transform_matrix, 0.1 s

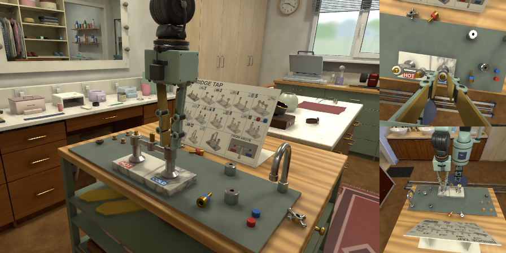R 805 -236 1011, 0 0 -100, -1 -100 0, 26. Camera 323 -681 1257, 75 59 -30, 63 -78 4
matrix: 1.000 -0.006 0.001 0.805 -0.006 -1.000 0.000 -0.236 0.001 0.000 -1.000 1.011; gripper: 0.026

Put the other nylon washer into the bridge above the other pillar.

matrix: 1.000 -0.006 0.004 0.805 -0.006 -1.000 0.001 -0.236 0.004 -0.001 -1.000 1.008; gripper: 0.016
